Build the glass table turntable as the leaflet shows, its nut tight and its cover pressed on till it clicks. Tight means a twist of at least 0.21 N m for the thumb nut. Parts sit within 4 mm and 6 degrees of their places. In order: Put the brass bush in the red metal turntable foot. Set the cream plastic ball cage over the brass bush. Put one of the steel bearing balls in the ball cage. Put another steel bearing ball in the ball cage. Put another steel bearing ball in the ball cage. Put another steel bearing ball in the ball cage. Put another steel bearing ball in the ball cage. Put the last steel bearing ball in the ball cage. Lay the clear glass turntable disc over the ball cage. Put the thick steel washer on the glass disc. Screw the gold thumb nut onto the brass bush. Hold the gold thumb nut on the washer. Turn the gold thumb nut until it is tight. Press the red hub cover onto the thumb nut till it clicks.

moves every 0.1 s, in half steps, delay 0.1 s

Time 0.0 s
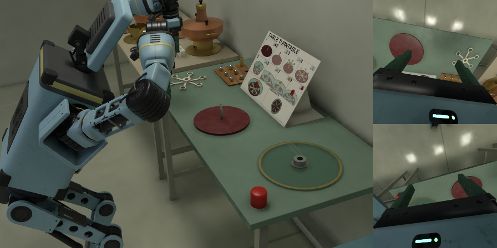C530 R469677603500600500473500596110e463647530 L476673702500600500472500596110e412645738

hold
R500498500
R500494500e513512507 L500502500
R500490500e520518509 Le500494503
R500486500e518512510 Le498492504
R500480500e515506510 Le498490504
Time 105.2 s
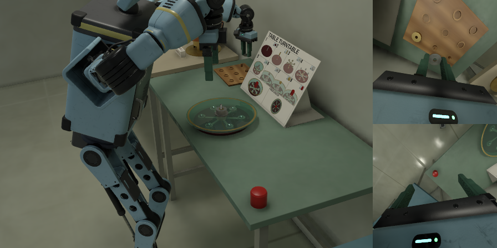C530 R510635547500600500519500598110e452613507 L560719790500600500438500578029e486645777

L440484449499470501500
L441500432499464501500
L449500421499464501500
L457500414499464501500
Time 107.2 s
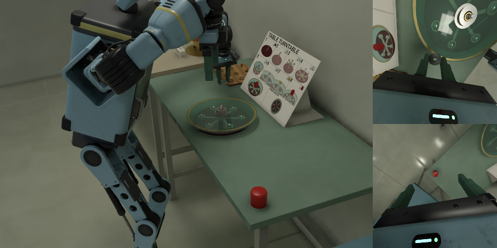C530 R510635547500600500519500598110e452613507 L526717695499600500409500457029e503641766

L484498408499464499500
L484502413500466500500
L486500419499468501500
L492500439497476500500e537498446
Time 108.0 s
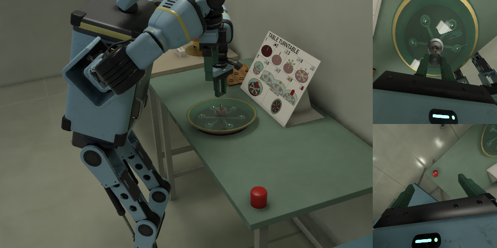C530 R510635547500600500519500598110e452612507 L522717670500600500428500430029e519642745

hold
hold
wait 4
L500518500
L500538500
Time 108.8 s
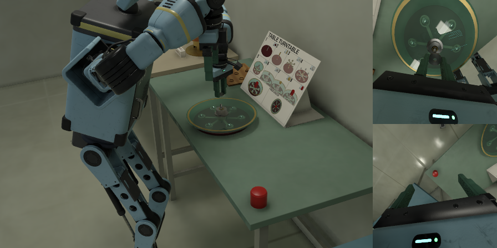C530 R510635547500600500519500598110e452612507 L522719670500600500428500430029e520643745

L500546500
L501542499
L501536499
L500530500
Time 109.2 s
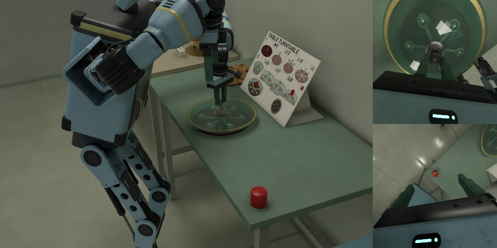C530 R510635547500600500519500598110e452612507 L522728670500600500428500430029e520648743

L500526500
L500524500
L500514500
hold
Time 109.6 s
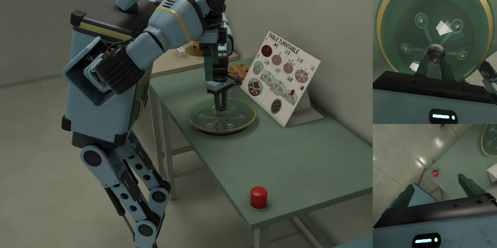C530 R510635547500600500519500598110e452612507 L522733670500600500428500430029e520651743

hold
L499500499500498500521
hold
L500500500
hold
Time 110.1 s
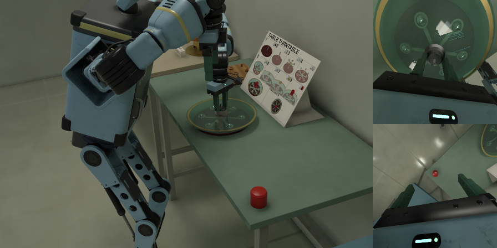C530 R510635547500600500519500598110e452612507 L521733670500600500429500430050e520651743

hold
hold
L501476501
L501456507e495470513
L504458527500488500500e484470532
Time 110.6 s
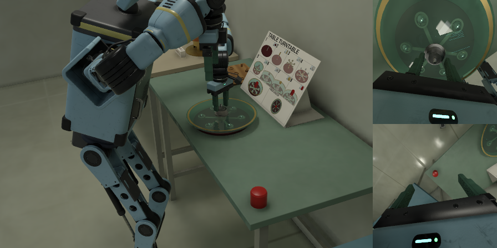C530 R510635547500600500519500598110e452612507 L522729670500600500429500430050e520648744

L507474551500474500500e469482552
L508486567500468500500e457492565
L511496575500464500500e449496568
L511500578500464500500e445500564
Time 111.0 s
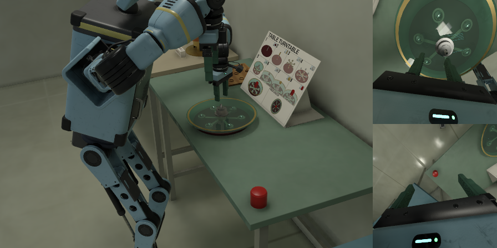C530 R510635547500600500519500598110e452612507 L523724682500600500444500417050e511646757

L512500577500464500500e442498561
L511502575500464500500e442498555
L512500577500462500500
L511502578500462500500
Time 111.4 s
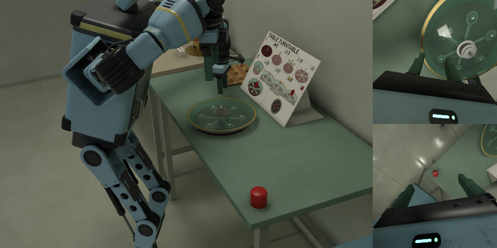C530 R510635547500600500519500598110e452612507 L526724699500600499469499405050e498645770

L512500577500464500500
L512502577500464500500
L512502577500464500500
L514500578501464501500
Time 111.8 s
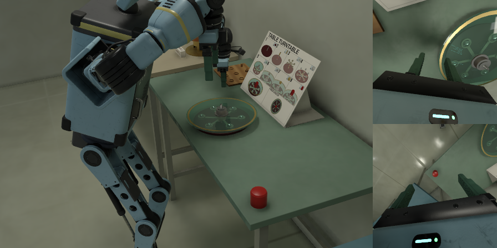C530 R510635547500600500519500598110e452612507 L529725716501600499497499400050e485646778

L515500577501464501500
L515500577500464500500
L512500577500462500500
L514500575500462500500
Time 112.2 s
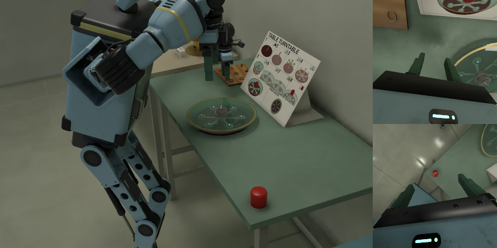C530 R510635547500600500519500598110e452612507 L532725733500600499524499403050e475646782

L515502577500464500500
L515502577500464500500
L518500577500464500500
L518500577500464500500
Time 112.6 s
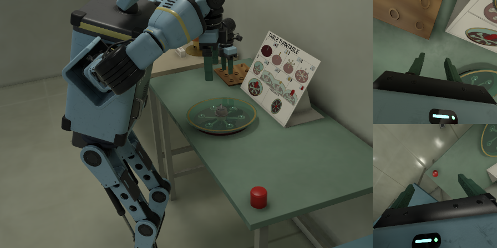C530 R510635547500600500519500598110e452612507 L535725750500600499551499414050e469646784

L518500577501464501500
L519500575501464501500
L521500574500464500500
L522500575500462500500
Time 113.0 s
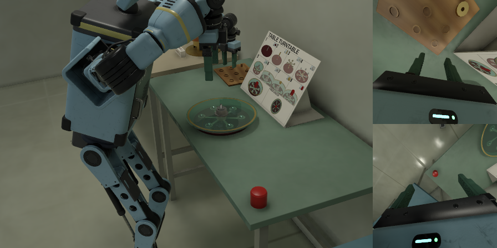C530 R510635547500600500519500598110e452612507 L539725767500600499572500431050e468646785

L524502574500462500500
L528502573500464500500
L534500570500464500500
L541500566501464499500
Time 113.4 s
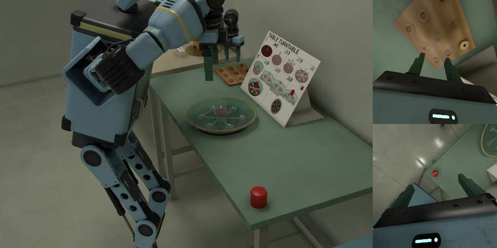C530 R510635547500600500519500598110e452612507 L545725783500600499589499454050e472646783

L545500556503464500500e553496483
L555500528501464501500
L564498497500462500500
L556514463500464500500
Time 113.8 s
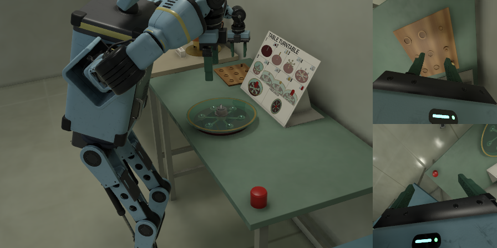C530 R510635547500600500519500598110e452613507 L556725792500600499598500481050e485646778

L547524442500464500500
L535536436501464501500
L530542438500468500500
L521538452500476500500
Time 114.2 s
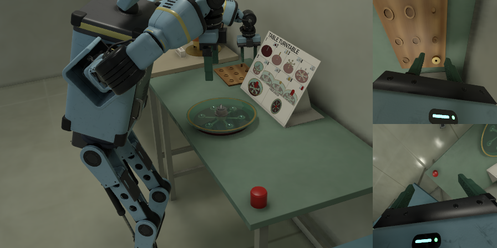C530 R510635547500600500519500598110e452613507 L566731780500600500600500508050e495648772

L513524468500484500500
L507512485500492500500
L503504494
hold
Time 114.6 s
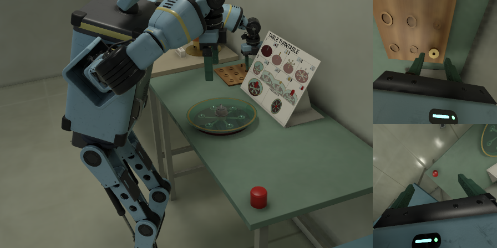C530 R510635547500600500519500598110e452613507 L568736774500600500598500518050e498649770

hold
hold
L497516500
L496530498
L496530498500498500500
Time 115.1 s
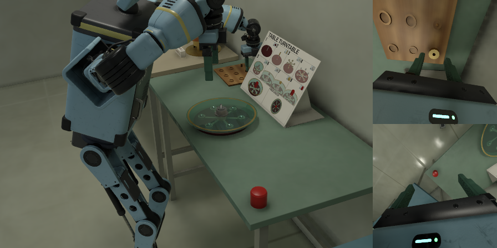C530 R510635547500600500519500598110e452613507 L568739774500600499598500518050e498651769

L499522499
L500524500
L500528500
L500520500
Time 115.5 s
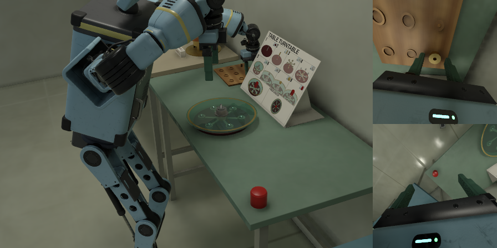C530 R510635547500600500519500598110e452613507 L568744774500600500598500519050e499653768

hold
hold
L500498500501500499460
L500500500500500500460
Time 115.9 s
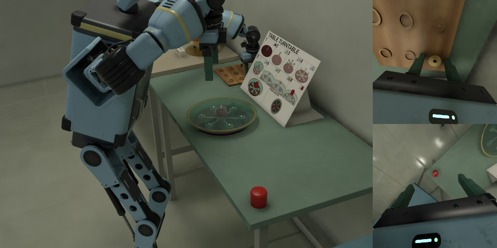C530 R510635547500600500519500598110e452613507 L568745774500600500598500519050e499654768

L500500500500500500460
L500500500500500500465
hold
hold
hold
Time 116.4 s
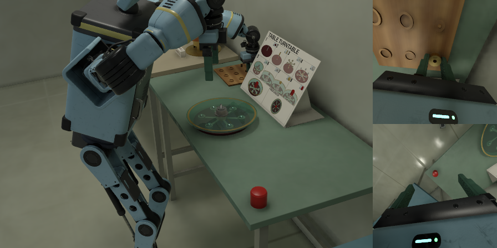C530 R510635547500600500519500598110e452613507 L568745774500600500598500519029e499654768

hold
L500478500
L500452500
L500426500
L500408500
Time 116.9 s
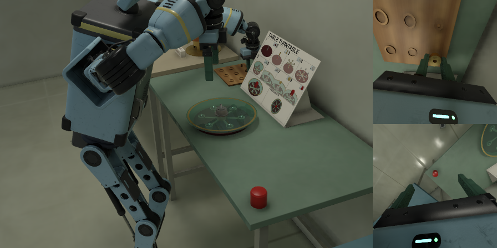C530 R510635547500600500519500598110e452613507 L568736774500600500598500519029e497650771

L497398500
L487402498e470464521
L455438488
L423476471500502500500
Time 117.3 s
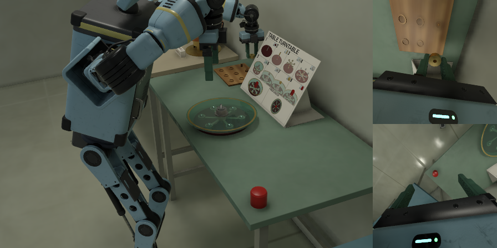C530 R510635547500600500519500598110e452612507 L564717773501600500598500519029e488643776

L416498450
L428498428
L441500412499504501500
L453502404499508501500
